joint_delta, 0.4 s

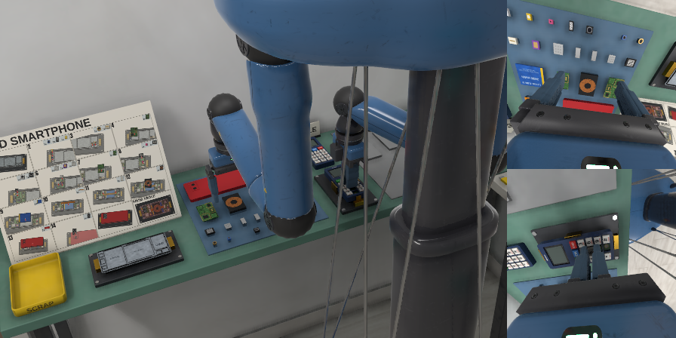R joints -35 -9 113 0 -105 -55, 325 -44 48, 0 0 -100, -100 0 0, 10. L joints 5 -8 119 0 -111 -5, 373 239 83, 0 0 -100, 0 100 0, 94. Torso joints 732. Base. Camera -842 538 1006, 79 -23 -57, -34 -94 -9

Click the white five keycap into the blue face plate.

R501500492500508499496 L500501499500499500500 B500500500
